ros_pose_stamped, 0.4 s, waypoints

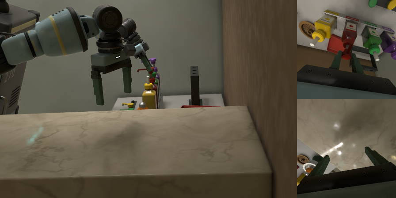R 548 -423 358, 0 1 -100, -50 -86 -1, 110. L 570 390 239, 44 0 -90, -2 100 -1, 29. Base. Camera 769 -1621 705, -10 95 -29, 99 9 -7
right_pose: {position: {x: 0.5480, y: -0.4226, z: 0.3578}, orientation: {x: -0.965, y: 0.261, z: 0.002, w: 0.004}}
right_gripper: {position: 0.1100}
left_pose: {position: {x: 0.5702, y: 0.3900, z: 0.2387}, orientation: {x: -0.009, y: 0.974, z: -0.002, w: 0.228}}
left_gripper: {position: 0.0292}
base: {forward: 0.0000, left: 0.0000, turn_left: 0.000}

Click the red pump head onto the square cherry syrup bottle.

right_pose: {position: {x: 0.5515, y: -0.4206, z: 0.3573}, orientation: {x: -0.965, y: 0.261, z: 0.002, w: 0.003}}
left_pose: {position: {x: 0.5748, y: 0.3919, z: 0.2358}, orientation: {x: -0.009, y: 0.974, z: -0.004, w: 0.225}}
left_gripper: {position: 0.0205}
base: {forward: 0.0001, left: 0.0000, turn_left: 0.000}
